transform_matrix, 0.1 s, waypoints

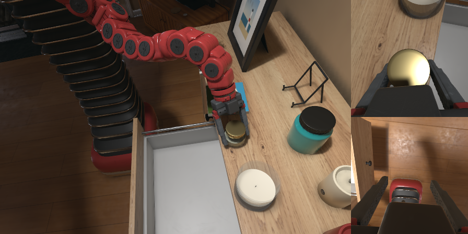R 683 8 1067, 0 0 -100, 0 -100 0, 80. L 534 630 832, 48 15 -87, 31 -95 0, 66. Camera 871 506 1435, -59 -8 -80, 8 98 -16
right matrix: 1.000 0.000 -0.003 0.683 0.000 -1.000 -0.003 0.008 -0.003 0.003 -1.000 1.067; gripper: 0.080
left matrix: 0.823 0.305 0.479 0.534 0.266 -0.952 0.150 0.630 0.502 0.003 -0.865 0.832; gripper: 0.066

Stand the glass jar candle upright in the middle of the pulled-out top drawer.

right matrix: 1.000 0.000 -0.001 0.682 0.000 -1.000 -0.001 0.007 -0.001 0.001 -1.000 1.067
left matrix: 0.826 0.308 0.472 0.535 0.269 -0.951 0.150 0.630 0.495 0.002 -0.869 0.866; gripper: 0.059
